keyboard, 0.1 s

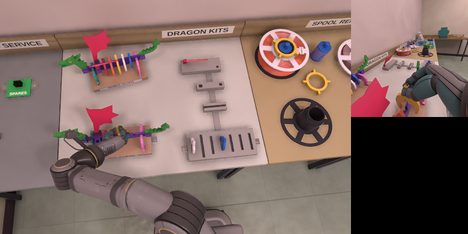R -157 807 262, -5 68 73, 100 -2 8, 2, tips 12 32 104, 18 46 106, 4 47 105. Base. Camera 981, 3 93 35, 100 -3 0

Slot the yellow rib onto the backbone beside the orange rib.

> a1 f3 w1 x2
